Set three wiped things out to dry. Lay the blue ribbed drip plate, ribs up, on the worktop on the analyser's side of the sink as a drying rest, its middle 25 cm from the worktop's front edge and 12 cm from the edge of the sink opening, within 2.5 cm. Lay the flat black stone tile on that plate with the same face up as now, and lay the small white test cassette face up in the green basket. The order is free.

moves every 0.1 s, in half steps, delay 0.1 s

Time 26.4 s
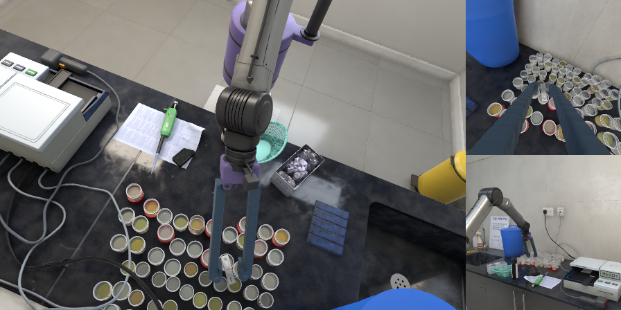C560 R529695275505581441400500492042e542552427

hold
hold
hold
hold
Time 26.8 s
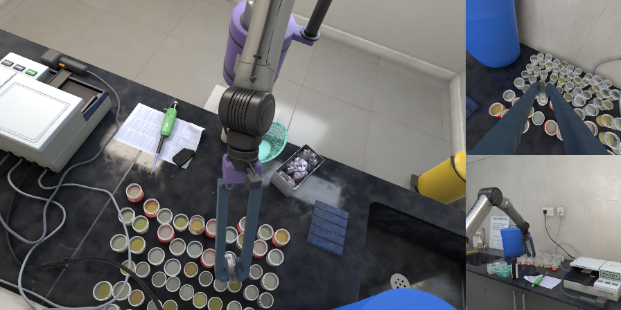C560 R531695275505581441400500492018e542552428

hold
hold
hold
hold
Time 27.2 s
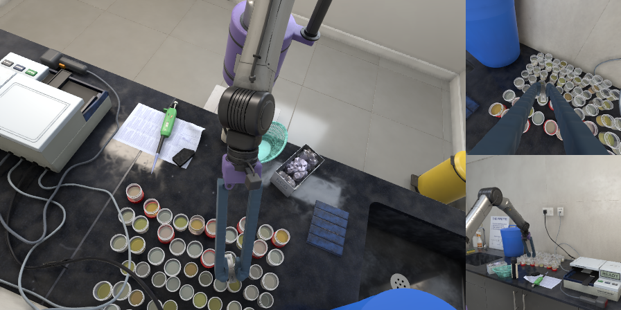C560 R531695275505581441400500492018e542552428

hold
hold
hold
hold
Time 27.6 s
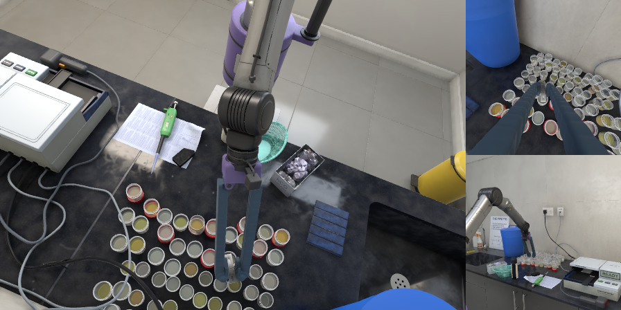C560 R531695275505581441400500492018e542552428

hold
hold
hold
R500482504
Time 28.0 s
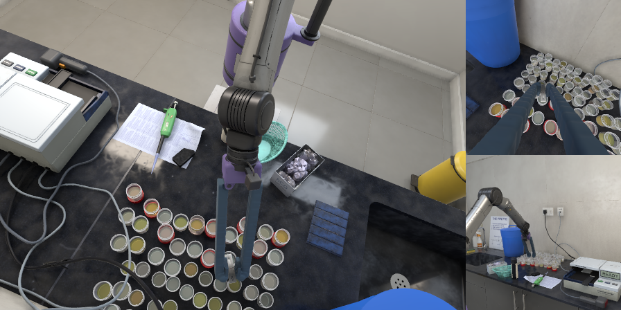C560 R531695275505581441400500492018e542552428

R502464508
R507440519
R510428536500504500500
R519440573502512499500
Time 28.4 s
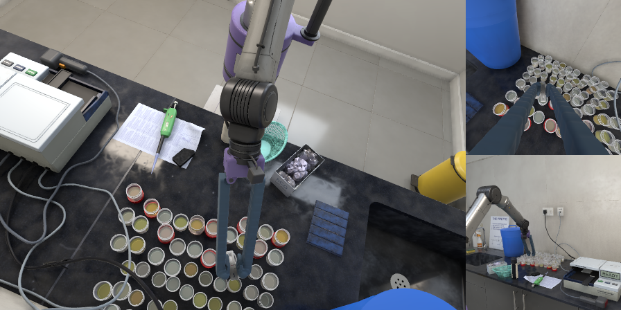C560 R532687278505581441400500492019e544545434

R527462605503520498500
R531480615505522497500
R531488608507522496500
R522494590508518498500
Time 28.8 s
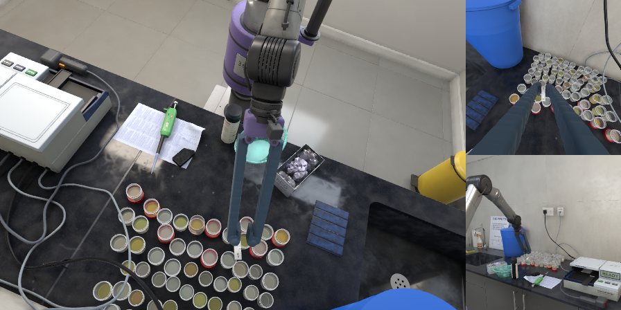C560 R537679299498581441400502506016e552531452

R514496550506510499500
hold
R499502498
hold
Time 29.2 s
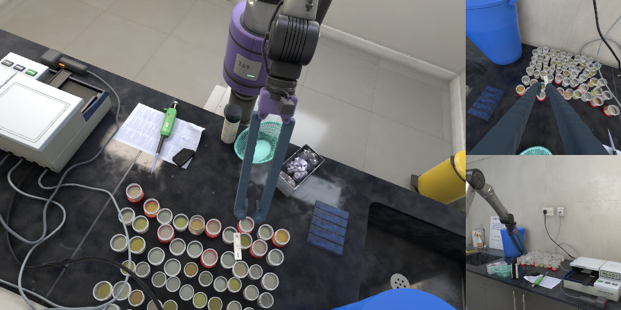C560 R540679308495582442401503513016e554528456

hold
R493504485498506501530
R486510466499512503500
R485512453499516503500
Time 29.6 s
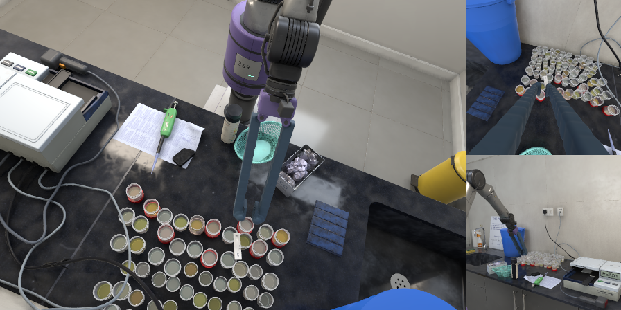C560 R539680306493582443401503516023e554530452

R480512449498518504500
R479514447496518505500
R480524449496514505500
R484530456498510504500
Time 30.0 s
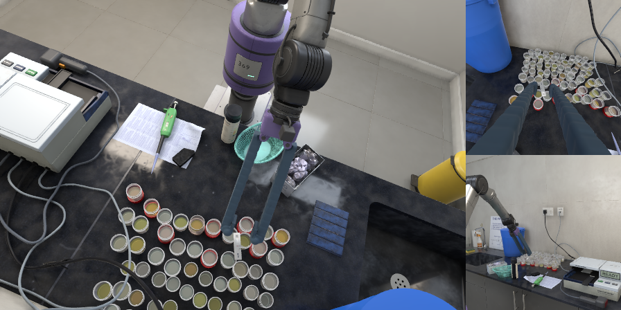C560 R535683296486582444404501527046e556536444

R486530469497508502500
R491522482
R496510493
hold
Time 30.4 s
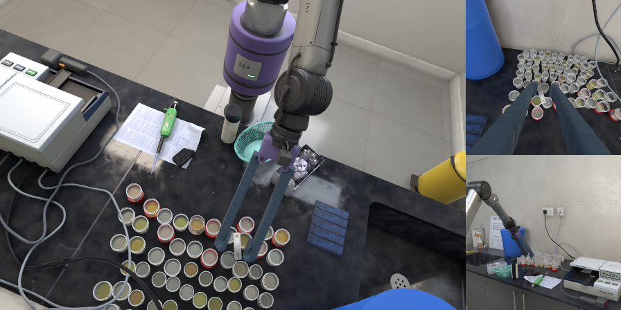C560 R533691289481581445405500532046e557543436

hold
hold
R501498502500500500503
R501500502
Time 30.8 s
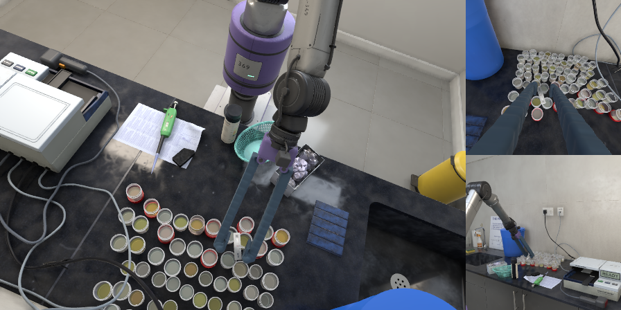C560 R533691288481581444405500532046e557542436

R502504499
R502508499
R501510502
R501508502
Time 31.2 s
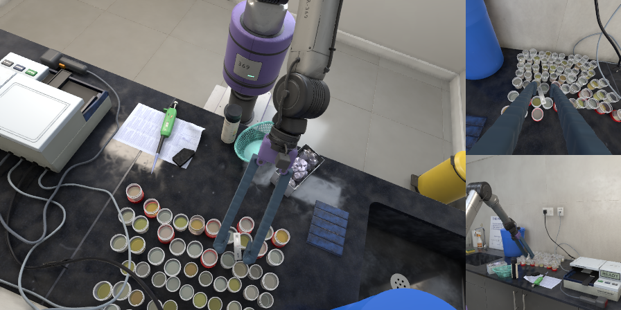C560 R533693288481581444405500532049e557544435

R501506502
R502502503
R505498504500500500485
R505496504
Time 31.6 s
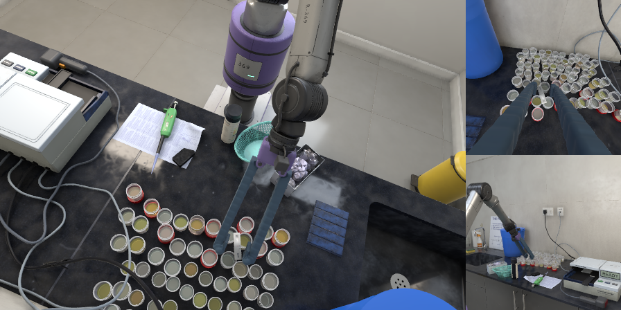C560 R533695288481581444405500532048e557544434

R505496504
R504496502
hold
R501498502500500500482
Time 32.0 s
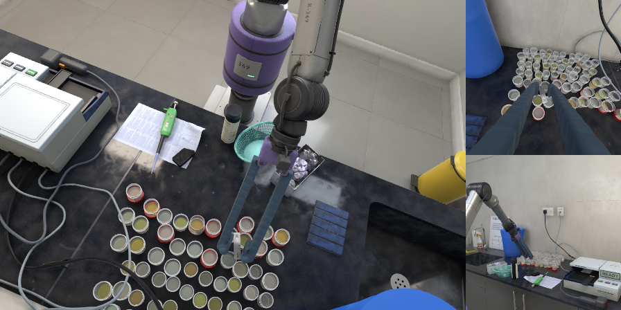C560 R534695289481581444405500532034e557544434

hold
hold
hold
hold
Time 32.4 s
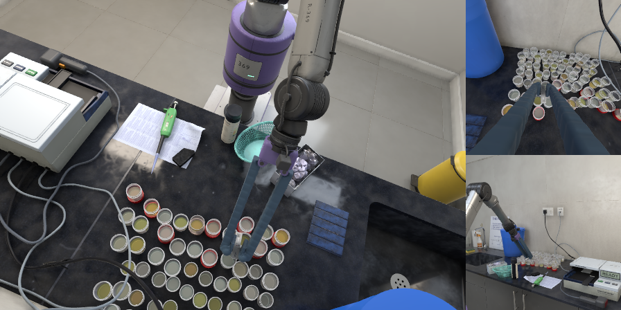C560 R534695289481581444405500532018e557544434

hold
R501486502
R501476502
R501480502
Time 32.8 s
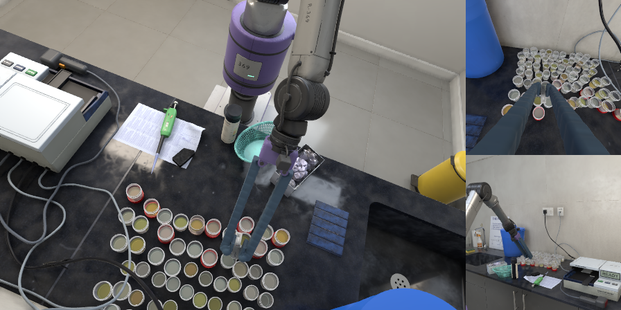C560 R534694289481581444405500532018e557544435

hold
hold
hold
hold
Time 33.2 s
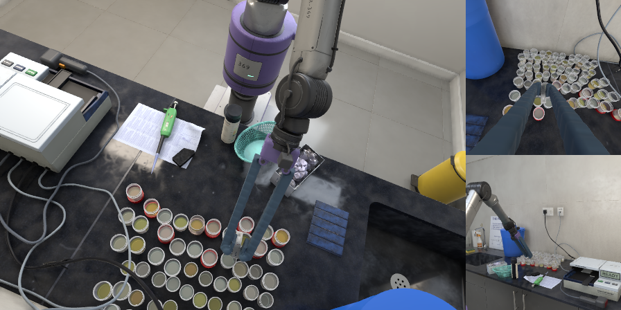C560 R534692289481581444405500532018e557543435

hold
R502472511
R507448526
R517436558501504497500
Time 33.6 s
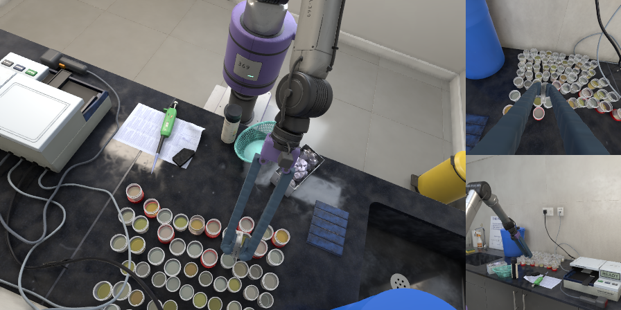C560 R534689290481581444405500532018e558540439

R526444587502508496500
R531460615501512494500
R533476630503514493500
R531490634505514492500
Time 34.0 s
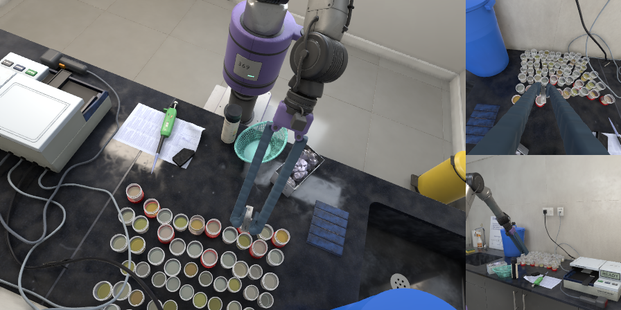C560 R539679306481581445407503537018e560530453

R530496632505514492500
R524500626505514492500
R521504618505512492500
R518510613506512494500
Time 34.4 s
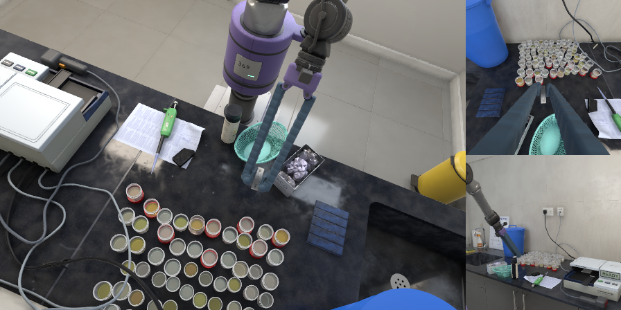C560 R547678338480582447412508547018e564518477

R517512612506512494500
R518516609506512494500
R514516602504510495500
R512514580504508495500
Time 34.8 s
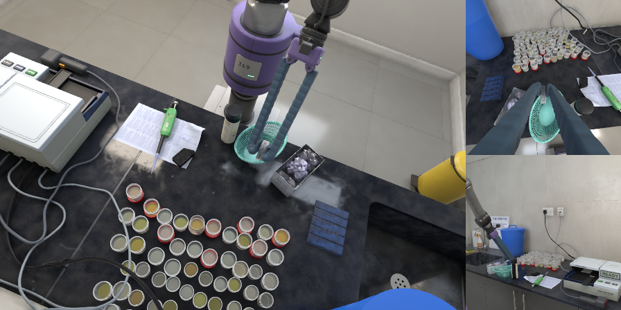C560 R550680359479584449416511553018e565514488

R507510557505506497500
R503508528
hold
hold
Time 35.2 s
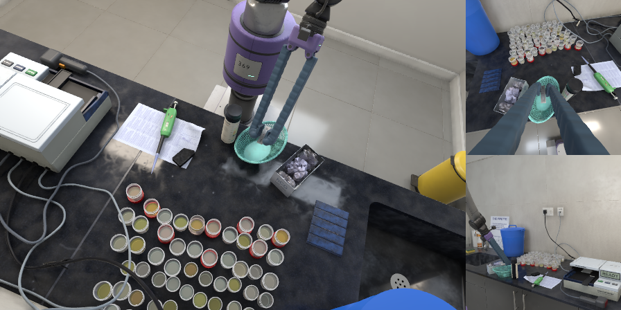C560 R552682372479585451418512556018e566512495

hold
hold
hold
hold
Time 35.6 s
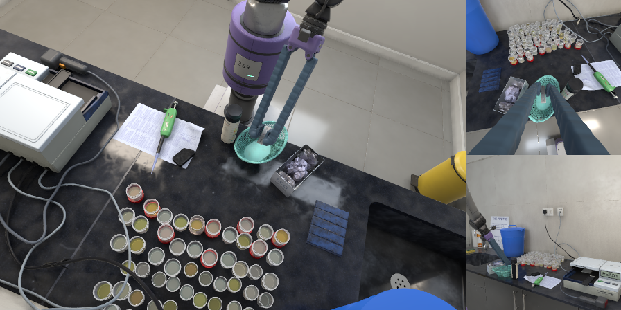C560 R552682371479585452418512557018e566512495

R500498500
hold
hold
hold
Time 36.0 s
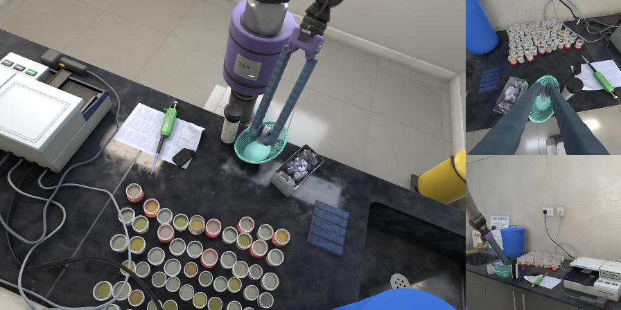C560 R552683371479585452418512557018e566512494

R497518499
R497540499
R497552499
R498552501
